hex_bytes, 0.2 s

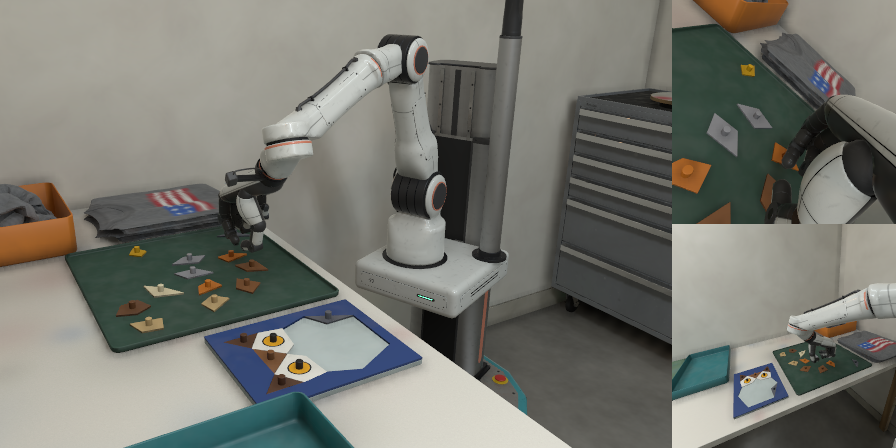R -193 522 1264, -3 100 3, -63 -4 77, 6, tips 24 47 154, 25 87 157, 9 61 105, -14 57 94, -31 56 84. Base. Camera 575, 0 35 94, 100 -1 0

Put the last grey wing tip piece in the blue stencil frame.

72AA8F82D80C80793DF4E800800800800800800800800800800800800800800800800800800
